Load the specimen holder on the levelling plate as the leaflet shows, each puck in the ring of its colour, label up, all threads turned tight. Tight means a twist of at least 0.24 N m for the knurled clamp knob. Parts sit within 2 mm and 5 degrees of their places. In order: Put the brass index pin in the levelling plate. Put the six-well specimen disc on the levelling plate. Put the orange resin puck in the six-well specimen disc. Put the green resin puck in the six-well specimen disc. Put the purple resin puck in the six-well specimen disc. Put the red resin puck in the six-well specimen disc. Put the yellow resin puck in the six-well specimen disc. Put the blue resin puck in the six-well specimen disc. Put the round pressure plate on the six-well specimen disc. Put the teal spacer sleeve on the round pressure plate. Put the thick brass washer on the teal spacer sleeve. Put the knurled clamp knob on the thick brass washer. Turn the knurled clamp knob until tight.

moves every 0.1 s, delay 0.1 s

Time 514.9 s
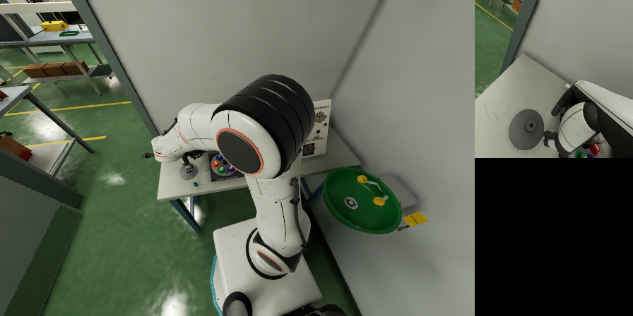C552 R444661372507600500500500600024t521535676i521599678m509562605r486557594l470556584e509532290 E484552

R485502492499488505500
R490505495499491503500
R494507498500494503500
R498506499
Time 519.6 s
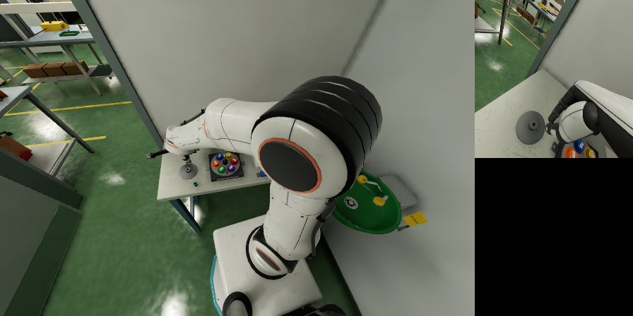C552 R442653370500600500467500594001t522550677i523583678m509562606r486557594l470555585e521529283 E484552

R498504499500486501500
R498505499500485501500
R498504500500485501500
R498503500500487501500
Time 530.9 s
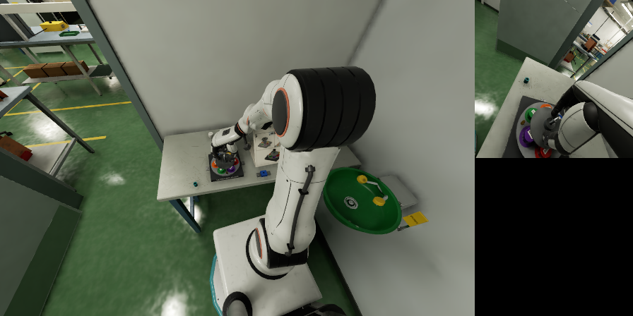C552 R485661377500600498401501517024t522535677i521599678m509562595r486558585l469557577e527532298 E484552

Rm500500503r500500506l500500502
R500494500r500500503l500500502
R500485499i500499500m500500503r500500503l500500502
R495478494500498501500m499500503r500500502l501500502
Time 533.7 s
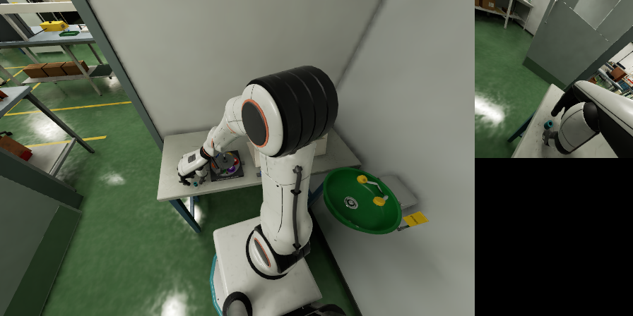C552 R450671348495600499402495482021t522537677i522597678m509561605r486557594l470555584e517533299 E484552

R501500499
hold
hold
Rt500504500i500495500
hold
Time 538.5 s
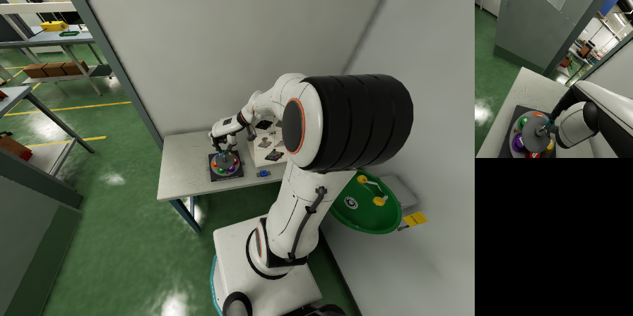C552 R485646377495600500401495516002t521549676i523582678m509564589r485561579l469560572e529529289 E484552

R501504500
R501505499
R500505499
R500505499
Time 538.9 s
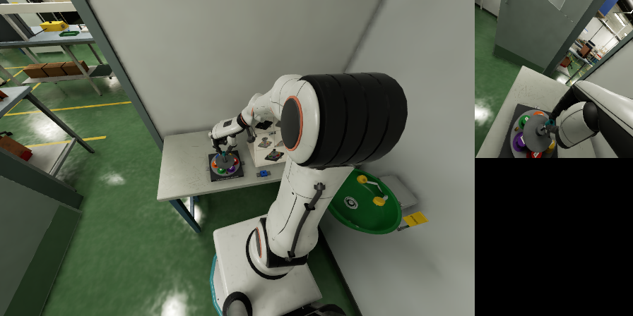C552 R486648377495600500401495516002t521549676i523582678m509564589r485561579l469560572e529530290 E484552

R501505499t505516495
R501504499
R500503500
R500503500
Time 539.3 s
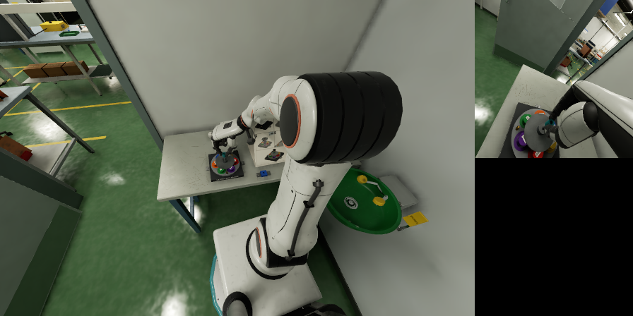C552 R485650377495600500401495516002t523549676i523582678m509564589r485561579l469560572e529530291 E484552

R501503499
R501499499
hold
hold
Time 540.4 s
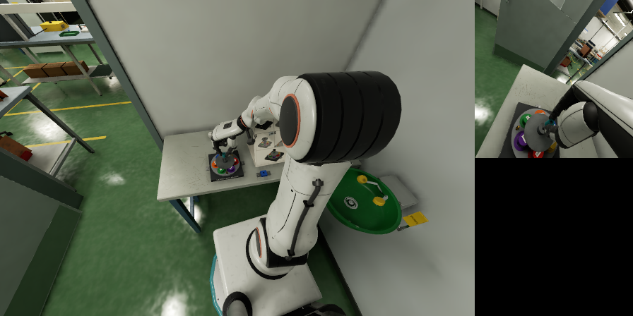C552 R486650377495600501401495516002t523549676i523582678m509564589r485561579l469560572e529530292 E484552

R500503500
R500504500
R500504500
R501505499
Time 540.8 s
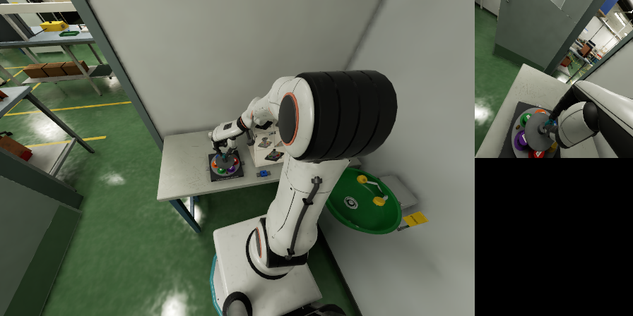C552 R485652378495600500401495516002t522549676i523582678m509564589r485561579l469560572e529530293 E484552

R501505499
R500505499
R500505500
R501505500
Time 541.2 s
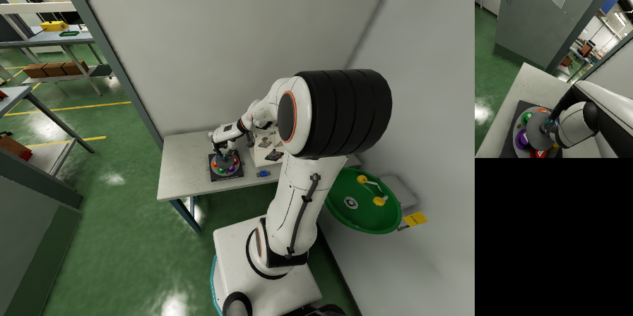C552 R485655377495600500401495516002t522549676i523582678m509564589r485561579l469560572e528531294 E484552

R501504500
R500504499
R500503499
hold
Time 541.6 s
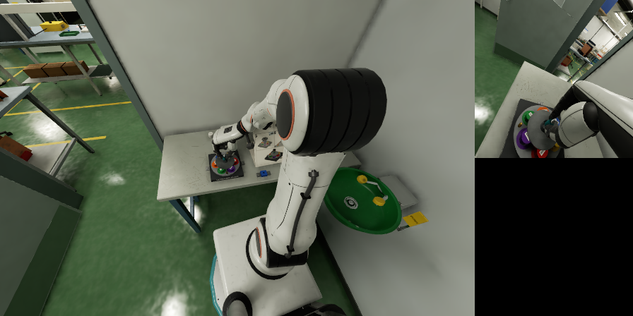C552 R485657377495600500401495516002t522549676i523581678m509564589r485561579l469560572e528531296 E484552

hold
Rt501512497i501488496
Rt500503499i500497499
Rt500499500i500501500
Rt500499500i500502500
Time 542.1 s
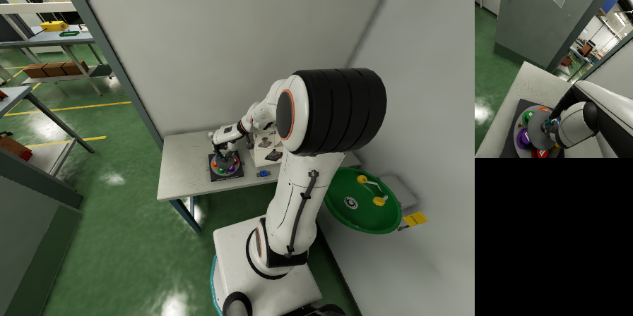C552 R485657377495600501401495516003t522548676i523582678m509564589r485561579l469560572e528531296 E484552

Rt500499500i500502500
Rt501498500i500502500
Rt500493500i499507500m500500503r500499502l500499502
Rt500488500i499512500m500497506r500498506l501498505
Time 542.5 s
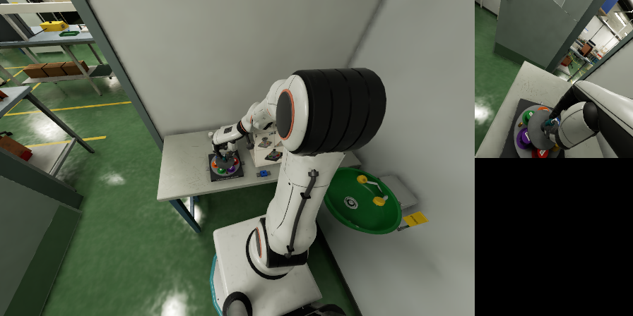C552 R485657377495600501401495516007t522546676i523585678m509564589r485561579l469560572e528531296 E484552

Rt499491500m500498511r500498505l502496506
Rm500500507r500498509l501499506
Rm500500504l500499503
Rm500500503r500499507l500500502
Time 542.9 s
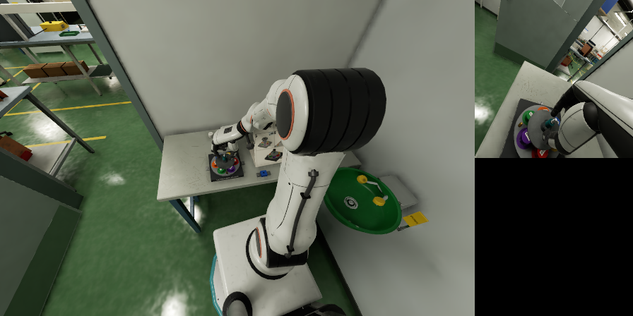C552 R485657377495600500401495516022t521536676i522597678m509562599r486558588l469557579e528531296 E484552

Rm500500503r500500503l500500502
Rm500500503r500500503l501500502
R501497500m499500503l501500502
R501490500m499500503l501500502
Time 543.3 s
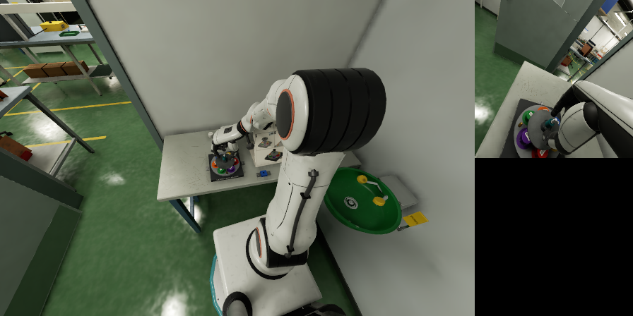C552 R485657377495600500401495516022t521536676i522597678m509562602r486557593l469556581e528531296 E484552

R500483499l501500502
R500483499
R500487499l500499502
R501493500m500500501l500499501
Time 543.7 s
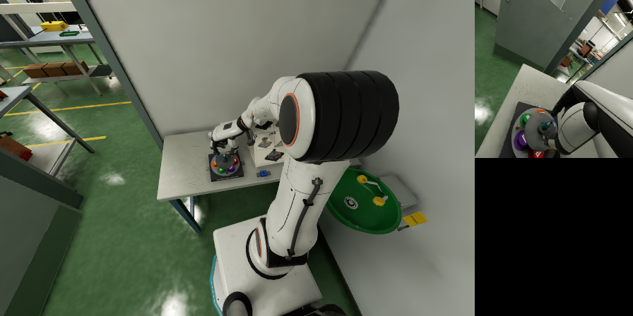C552 R485651377495600501401495516022t521536676i522597678m509562605r486557594l470556583e529530292 E484552

Ri499500500
hold
R500499499
R500499499
Rt500494502i499508502
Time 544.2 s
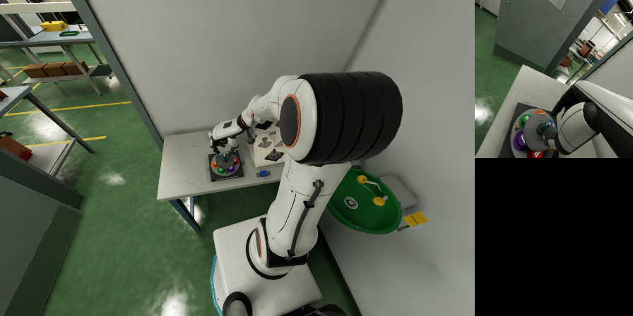C552 R485650377495600501401495516022t521536676i521597678m509561605r486557594l469555584e529530291 E484552

Rt500478503i499526502
Rt500465502i499539500
Rt501462498i501537497
Rt500469495i501525495
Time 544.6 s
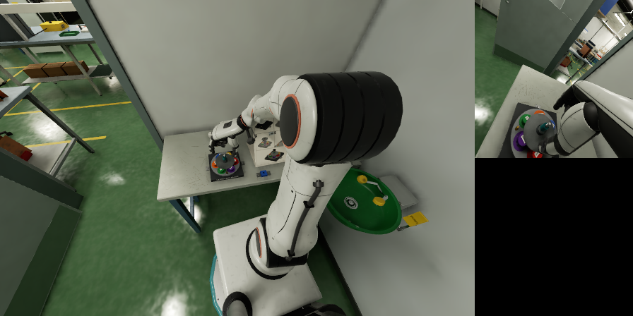C552 R485650377495600501401495516067t521508680i520631680m509562605r486557594l469555584e529530291 E484552

Rt500482496i501512497
hold
hold
hold
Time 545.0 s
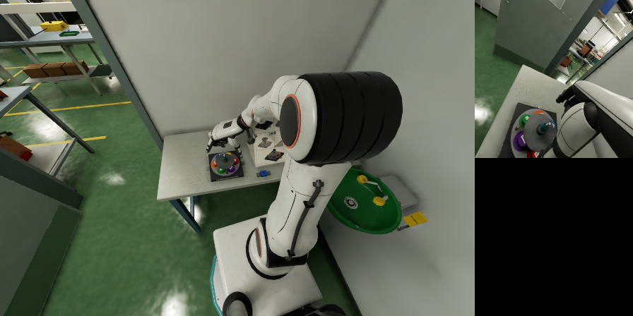C552 R485650377495600501401495516100t521484675i521649676m509562605r486557594l469555584e529530291 E484552

R501501503500504500500t500509502i500497501
R501502507500508500500t500515502i500492502
R502503512500512500500t500516501i500489502
R502504516500516499500t500511500i500489501
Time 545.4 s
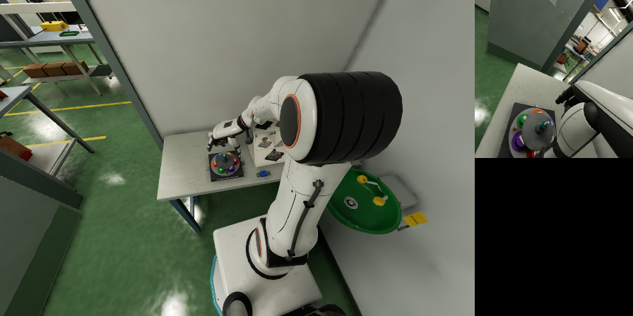C552 R486650380495600501403495524085t522496677i521642678m509562605r486557594l469555584e529530291 E484552

R502505517501518499500t500510500i500489500
R502505518501518499500t500512500i500490500
R502505518501518499500t500512500i500490500
R501505518501519499500t500510500i500490500
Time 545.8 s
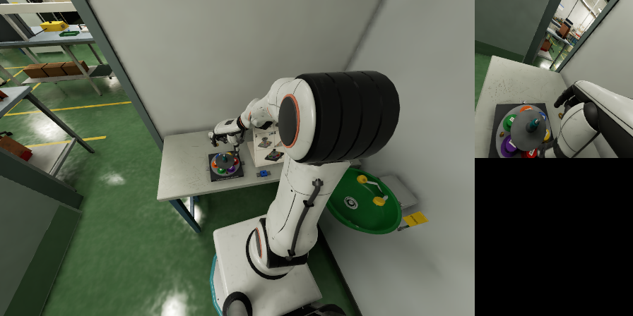C552 R487653389497600501415497552061t522512677i521626678m509562605r486557594l469555584e528530292 E484552

R502504518501519500500t500509499i500490500
R502504518501519500500t500509494i500490499
R500505518501519499500t500509488i500489492
R497505517501518499500t500508485i500488485
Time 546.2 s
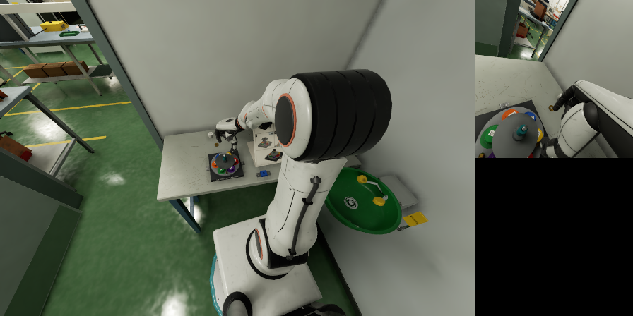C552 R487656397498600501433498575041t522525671i522612676m509562605r486557594l469555584e527530294 E484552

R495505515501517499500t500503491i502488480
R494504513501517499500t501505489i502490486
R494503510501514499500t502509493i501496494
R494501507501510499500t501506494i500498499
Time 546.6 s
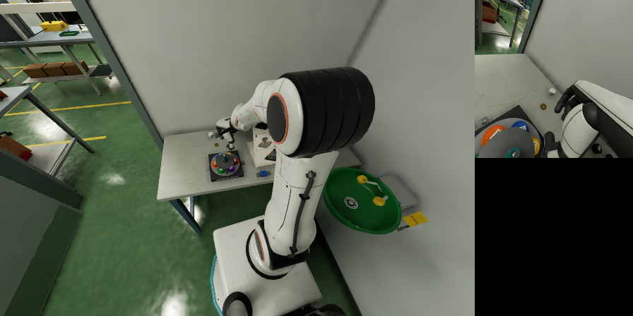C552 R485658403499600501452498588028t523531658i524599657m509562605r486557594l469555584e525531296 E484552

R494501505501508499500i500497500
R495501505501507500500
R495501505500507500500
R495501504500507500500t500501500
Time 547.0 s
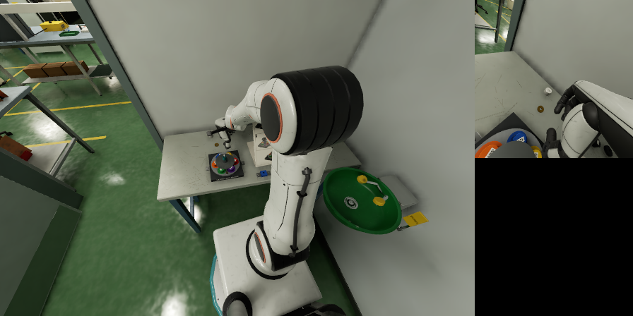C552 R483659406499600501464499593022t523535654i524596657m509561605r486557594l469555584e523532298 E484552

R495502504500507500500t501504500i501497499m500500499r500500499l501500499
R496502504500507500500t501503500i500499500m500501500r500500499l501500500
R496501505500507500500t501501500i500501500r501500500
R496501504500507499500i500501500m500500501r500500501
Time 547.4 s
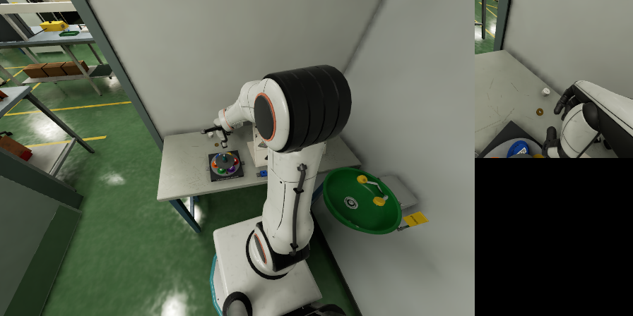C552 R480660407499600501473499596019t524538654i524595656m509562605r486557594l470555584e521532299 E484552

R495502504500507499500
R494502507500510500500
R493502509500512500500
R491503509500513500500r500500499
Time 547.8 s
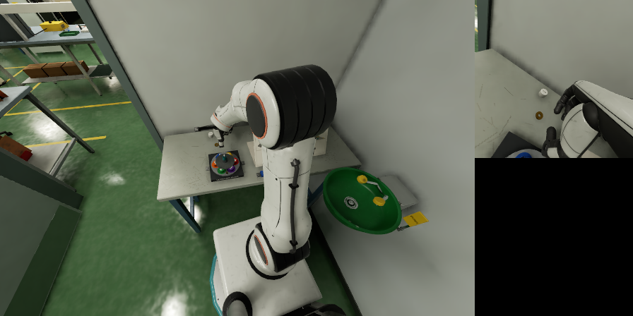C552 R478662410500600500486500599020t524537654i524596656m509562606r486557594l470555584e519533302 E484552

R489505511500516500500
R488508512500517500500
R490513510501515499500t500501500
R493515506501510499500
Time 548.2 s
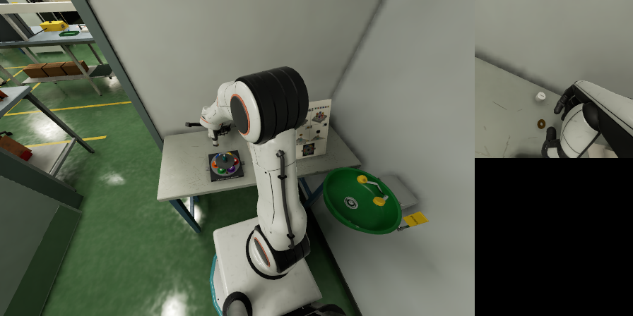C552 R473665415500600500510500600020t524537654i524596656m509562606r486557594l470555584e513537308 E484552

R497514503500505500500
R500511500
R501506499
hold
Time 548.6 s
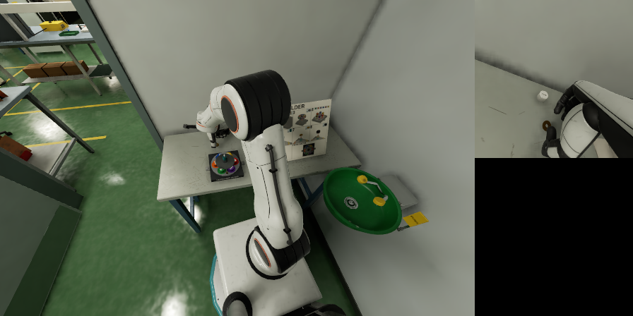C552 R471671417500600500517500599019t524538654i524596656m509562606r486557594l470555584e509540313 E484552

hold
hold
hold
R501506499
R501512499
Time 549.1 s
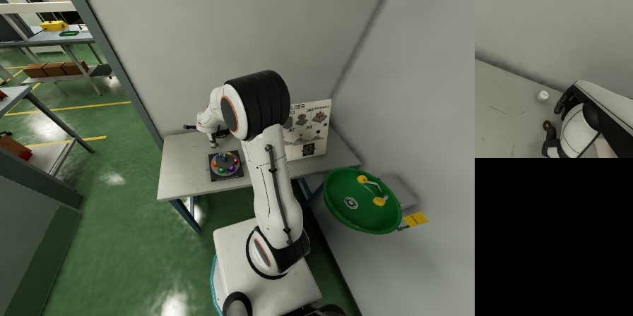C552 R471672417500600500517500599019t524538654i524596656m509562606r486557594l470555584e508541314 E484552

R501514499
R500512499
R501509499
R501506499
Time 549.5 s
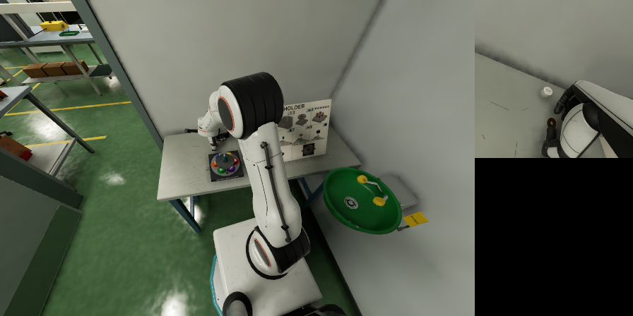C552 R471678417500600500517500599019t524538654i524596656m509562606r486557594l470555584e507542316 E484552

hold
hold
Rt500502500i500498500
Rt500504500i500496500
Rt500504500i500496500
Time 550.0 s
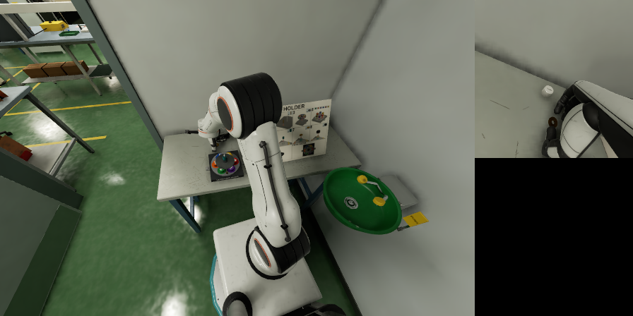C552 R471679417500600500517500599018t524539654i524595656m509562606r486557594l470555584e506543317 E484552

Rt500503500i500496500
Rt500502500i500496500
Rt500502500i500496500
Rt500502500i501496500
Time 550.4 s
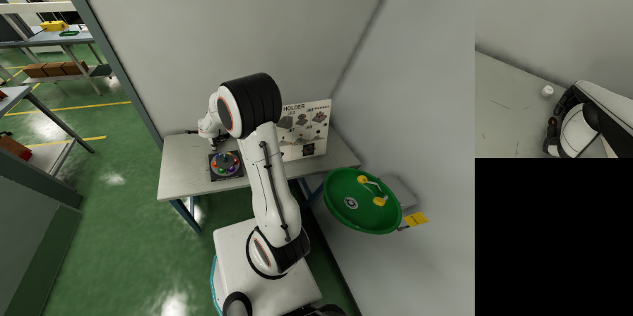C552 R471679417500600500516500599012t525543654i525590656m509561605r486557594l470555584e506543317 E484552

Rt500503500i501496500
Rt500503500i501496500
Rt500503500i500496500
Rt500503500i500496500
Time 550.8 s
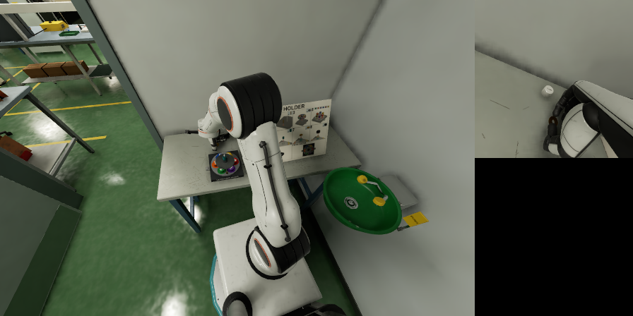C552 R471679417500600500516500599007t525546655i526586656m509561605r486557594l470555584e506543317 E484552

Rt500501499i500498499m500500499r500500499
R501500499t501505497i501495497m500500496r500500496l500501497
Rt500508496i501492496m500499495l501500496
Rm500500495r500500496l501501496
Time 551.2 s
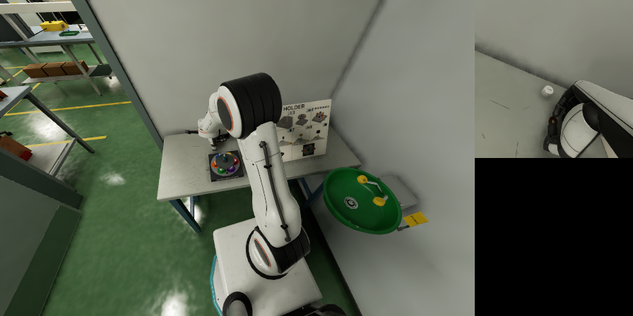C552 R471679417500600500517500599007t525545655i526586656m509561603r486557591l470556582e506543317 E484552

Rt500509496i501491496m500500495r500500496l501501496
R501500499m500500495r500500496
Rt500507498i501494498m500500496r500501496l500501497
Rt500506498m500500496r500501496l500501497
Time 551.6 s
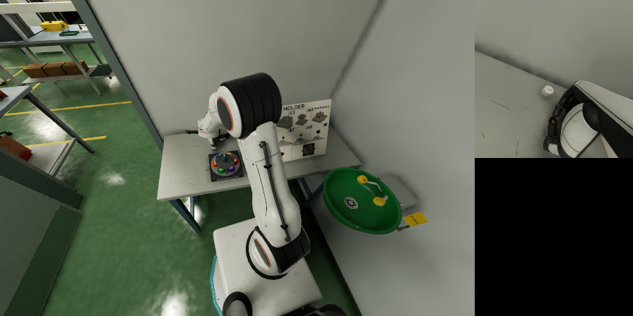C552 R471679417500600500516500599006t525546655i525586656m509561596r486557587l470557578e506543317 E484552

Rm500500496r500501496l500501497
Rt500507497i501493497m500500496r500501496l500501497
R501499499t500509496i501491496m500501497l500501497
R501497499i502491496m500502498r499502498l500501498
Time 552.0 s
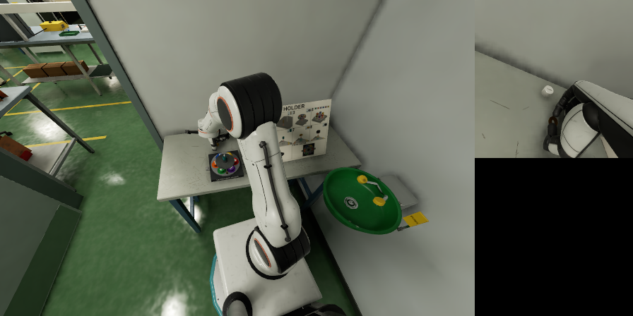C552 R471679417500600500516500599007t525546655i525586656m509561591r486558581l469559573e506543317 E484552

R501495498t500508497i501492497m500502498r499502498
R502491497501501500500t500505498i501495498m500502498
R503486494500502500500t500504498i501496498m500501499r500502499
R507480484500506500500m500500501
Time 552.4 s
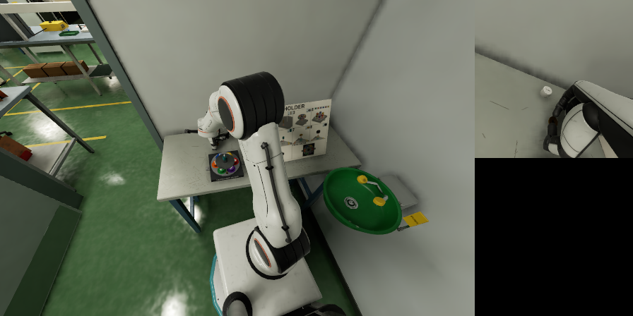C552 R471676416500600500517500598008t525546655i525586657m509564589r486560580l469559572e507542316 E484552

R511474474500510500500i501495497
R513473466500513500500
R515474462499514500500t500506498
R516476461499514500500t500507497i501494497m500500499
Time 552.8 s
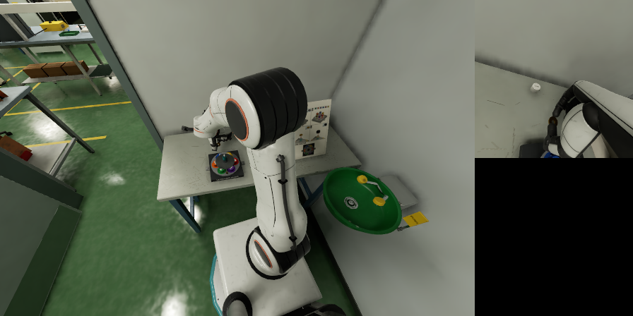C552 R476665404500600501533499594008t525545655i525585656m509564590r486561580l469559572e511536305 E484552

R516476461498514499500t500508497i501493497
R515477462498515499500t500509497i502492497
R514478464498514499500t500510496i502491496
R512483469498511500500t500509496
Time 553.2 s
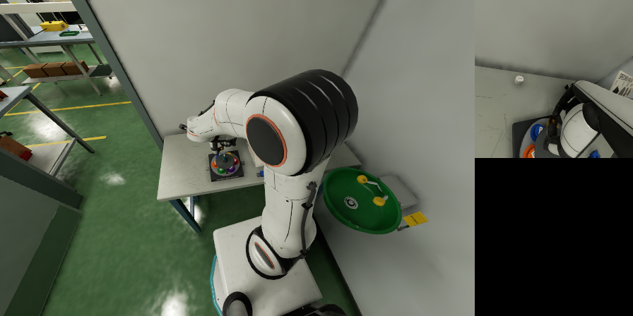C552 R482655388500600502553499585007t525546655i526586657m509564589r486561580l469559572e518530290 E484552

R510487475498509500500
R508494483498507499500
R505499490499504499500
R502501496
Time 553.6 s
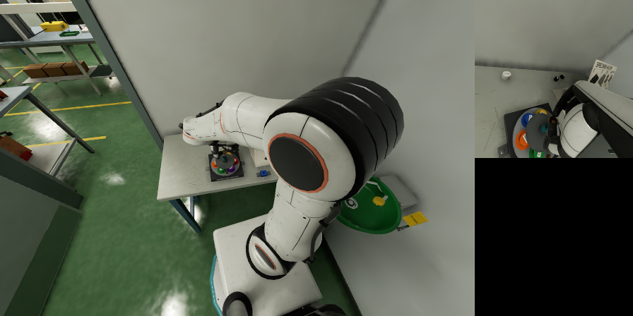C552 R486650378500600501563499578007t525546655i526586657m509564589r486561580l469559572e524529282 E484552

Rt500508497i501492496
Rt499505498i500494497
R501499500499500500500t499504499i500495498
Rt499504498m500500501
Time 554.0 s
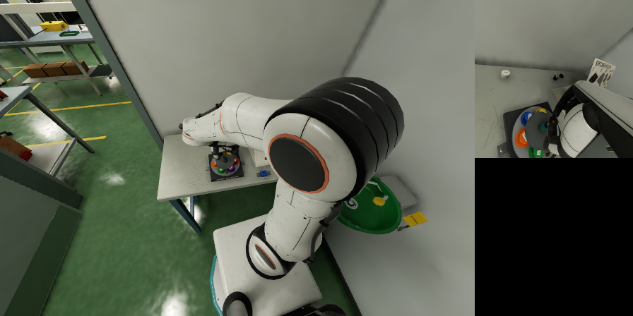C552 R486651377500600501563499577008t524546655i525586657m509564589r486561580l469559572e524529282 E484552

Rt500504498
Rr499500500
hold
hold
R501502500
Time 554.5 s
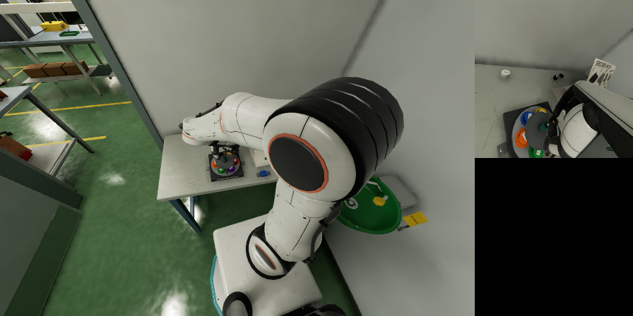C552 R486651377500600500563500577008t524545655i525585657m509564590r485561580l469559572e524529282 E484552

R501505500
R501505500
R500503500
R500502500
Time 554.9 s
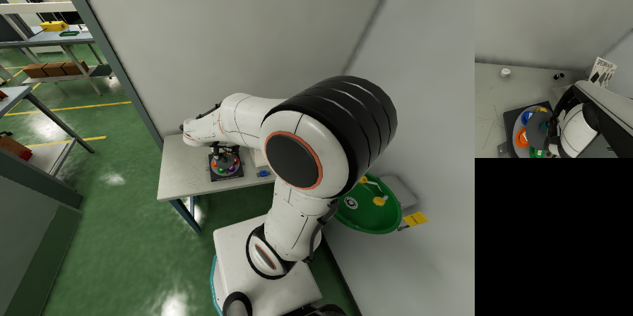C552 R486652378500600500563500577008t524545655i525585657m509564590r485561580l469559572e523529283 E484552

R501502500
hold
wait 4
R501500499
R501502499
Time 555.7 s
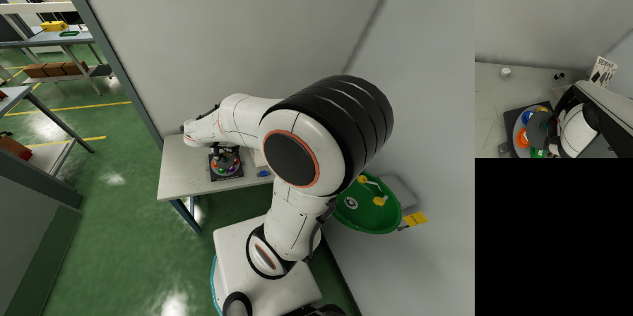C552 R486653378500600500563500577007t524546655i525585657m509564590r485561580l469559572e522529283 E484552

R500504500
R500505500
R501504500
R501504500
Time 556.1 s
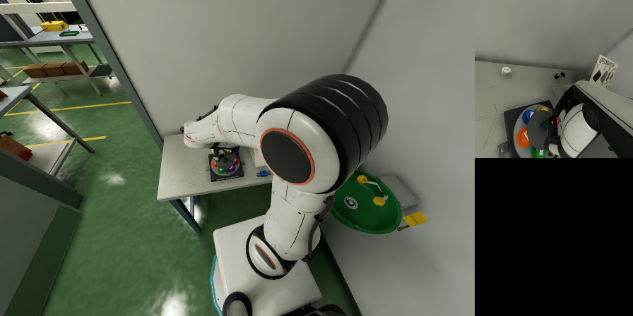C552 R486655378500600500563500577007t524546655i525585657m509564590r485561580l469559572e522529284 E484552

R501504499
R501503499
R501502500
R501503500
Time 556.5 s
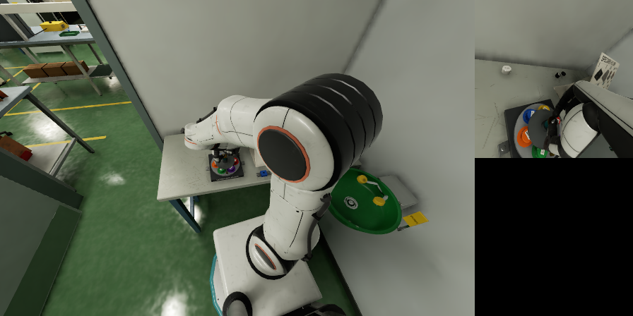C552 R486657377500600500563500577007t524546655i525585657m509564590r485561580l469559572e521529285 E484552

R501503500
hold
Rt501505499i501495498l501500501
Rt501506498i501494497
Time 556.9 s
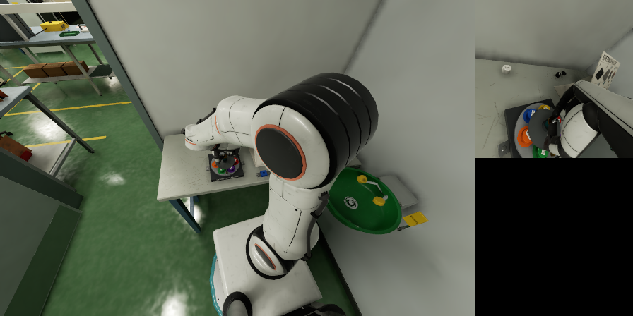C552 R486658378500600500563500577007t524546655i525585657m509564590r485561580l469559572e521529286 E484552

Rt501507498i501493497
Rt501505498i501495498l500500499
R500500500t500501500i500499500l500500499
Rt500499500i500501500l500500499
Rt500498500i500502500l500500501
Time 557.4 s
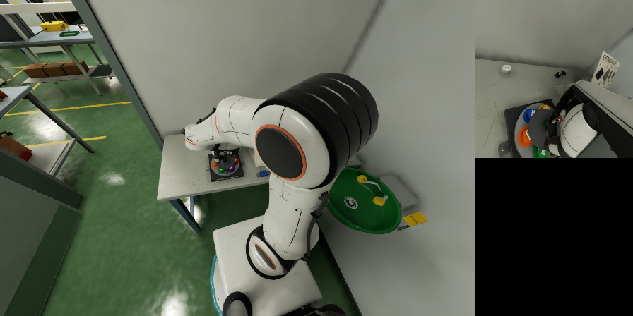C552 R486658378500600500563500577007t524546655i525585657m509564590r485561580l468559572e521529286 E484552

Rt500497500i500503500
Rt500497500i499503500
Rt500493500i499508500m500499506r500498505l502497503
Rt500495500i499508500m500499508r500499506l501499504
